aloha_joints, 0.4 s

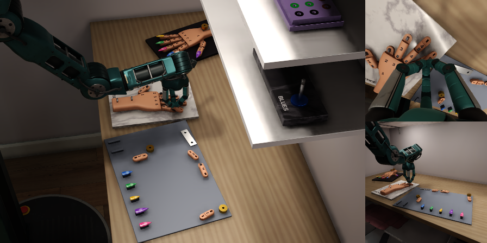R joints -7 31 68 41 -97 96, 541 125 60, 0 0 -100, 11 -99 -1, 0, tips 0 -7 153, 7 4 153, -7 4 153. Torso joints 701. Base. Camera 336 -1238 1389, 12 69 -72, 99 -16 0
[-0.114, 0.549, 1.182, 0.710, -1.692, 1.677, 0.00, 0.000, -0.007, 0.153, 0.007, 0.004, 0.153, -0.007, 0.004, 0.153, 0.701, 0.000, 0.000, 0.000]

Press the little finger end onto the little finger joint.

[-0.117, 0.601, 1.089, 0.697, -1.701, 1.650, 0.18, 0.000, -0.023, 0.153, 0.020, 0.011, 0.153, -0.020, 0.011, 0.152, 0.701, 0.000, 0.000, 0.000]
